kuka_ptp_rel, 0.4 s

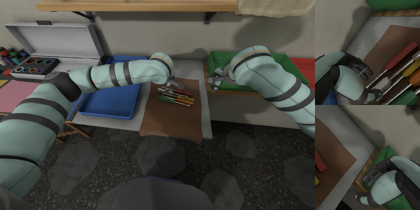R joints 66 50 -36 116 82 -117 98, 566 -157 92, 0 0 -100, 100 1 0, 20, tips 13 23 104, 18 56 105, 4 56 105. L joints 85 41 -64 103 74 -96 98, 578 27 53, 0 0 -100, -98 19 1, 28, tips 12 -19 105, 18 -60 106, 3 -59 106. Torso joints 140. Base. Head 9 41. Camera 213 12 454, 54 11 -83, 14 -99 -4

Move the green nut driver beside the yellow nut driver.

R: GRIP(20.3)
L: PTP_REL {A1 -0.33, A2 0.89, A3 -0.88, A4 5.70, A5 0.79, A6 -3.55, A7 5.68}
L: GRIP(28.9)
